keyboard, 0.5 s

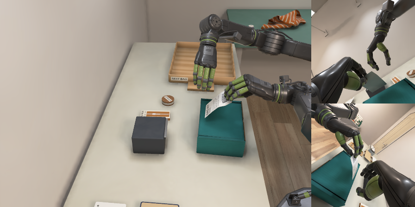R 163 579 917, -13 97 -20, -12 -21 -97, 36, tips 14 21 124, 21 72 126, 4 72 126, -13 73 122, -27 75 110. L 226 570 836, -82 56 14, 55 83 -10, 0, tips 15 -42 123, 21 -53 124, 4 -54 125, -12 -49 121, -28 -52 110. Base. Camera 748, -2 58 81, 100 4 0

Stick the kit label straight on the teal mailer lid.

L> d2 f11 w5
